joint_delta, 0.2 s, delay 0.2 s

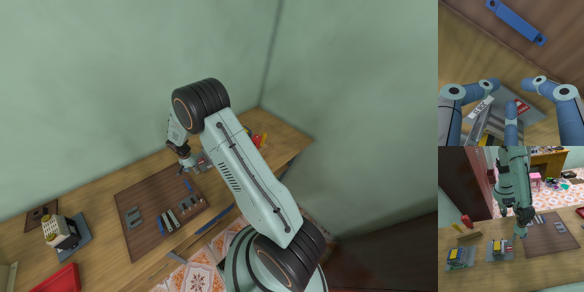R joints -6 43 101 -19 34 17, 501 9 66, -1 -18 -98, 100 8 -2, 33, tips 0 -25 145, 21 12 145, -21 12 145. Torso joints 316. Base. Camera 34 164 768, 55 -39 -73, -58 -82 0

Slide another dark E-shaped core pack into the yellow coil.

R478480558536457030502t500499501i501500501m499500501
